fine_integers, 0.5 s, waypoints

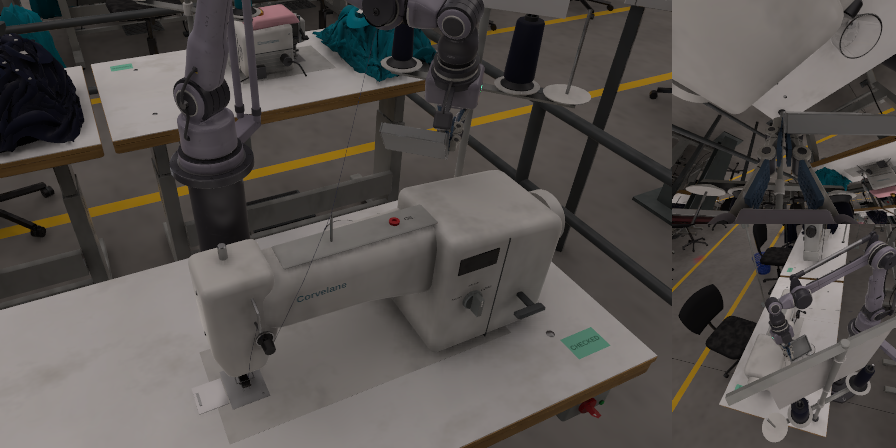R 470 -3 281, 0 32 -95, -100 -1 0, 2. Camera 573 -825 741, -27 74 -62, 94 35 1
47037,-282,28146,-20586,20313,3363,168

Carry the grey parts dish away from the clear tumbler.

55514,-3930,29267,-15692,18401,7371,0
